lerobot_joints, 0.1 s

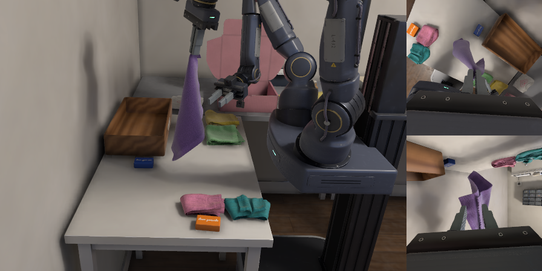R joints 11 31 -5 148 114 64 -10, 364 -63 947, 57 79 -21, -81 59 0, 31. L joints -37 16 -7 82 -15 81 59, 439 73 1147, 16 -10 -98, 46 -87 16, 4. Torso joints 480. Base. Camera 440 1113 1371, -3 -91 -42, -100 2 3
{"right_j1.pos": 11.1, "right_j2.pos": 30.7, "right_j3.pos": -4.8, "right_j4.pos": 147.6, "right_j5.pos": 113.9, "right_j6.pos": 63.5, "right_j7.pos": -10.3, "right_grip.pos": 28, "left_j1.pos": -37.5, "left_j2.pos": 16.4, "left_j3.pos": -7.1, "left_j4.pos": 82.0, "left_j5.pos": -15.0, "left_j6.pos": 81.2, "left_j7.pos": 59.3, "left_grip.pos": 4, "t1.pos": 480.1, "forward.pos": 0.0, "left.pos": 0.0, "turn_left.pos": 0.0}

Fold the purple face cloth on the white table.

{"right_j1.pos": 11.5, "right_j2.pos": 30.6, "right_j3.pos": -4.9, "right_j4.pos": 146.5, "right_j5.pos": 110.6, "right_j6.pos": 62.8, "right_j7.pos": -8.4, "right_grip.pos": 28, "left_j1.pos": -35.5, "left_j2.pos": 16.9, "left_j3.pos": -5.9, "left_j4.pos": 80.8, "left_j5.pos": -14.0, "left_j6.pos": 82.1, "left_j7.pos": 49.7, "left_grip.pos": 5, "t1.pos": 480.1, "forward.pos": 0.0, "left.pos": 0.0, "turn_left.pos": 0.0}
